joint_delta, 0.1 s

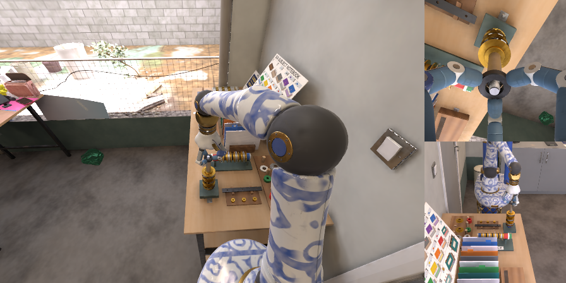R joints 2 17 24 99 -7 66 -60, 473 139 226, 0 1 -100, 9 100 1, 30, tips 0 -24 132, 20 11 132, -19 11 132. Torso joints 504. Base. Camera 23 147 735, 73 -4 -68, -5 -100 0

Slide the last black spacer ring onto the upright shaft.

R499503499506498491502485t500507496i489492493m512494493
